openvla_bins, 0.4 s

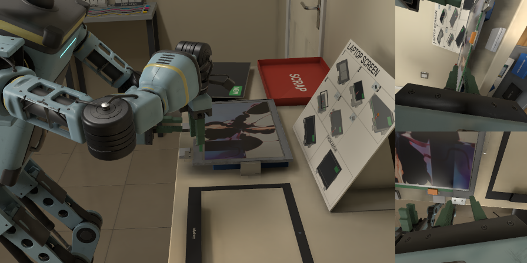R -1 11 1226, 5 90 44, 31 41 -86, 40. L -55 -20 1382, 100 2 -1, -1 90 44, 16. Base. Camera 657, -5 -89 -45

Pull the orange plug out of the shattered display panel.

131 104 173 130 177 153 93 128 128 128 128 128 128 37 128 128 128
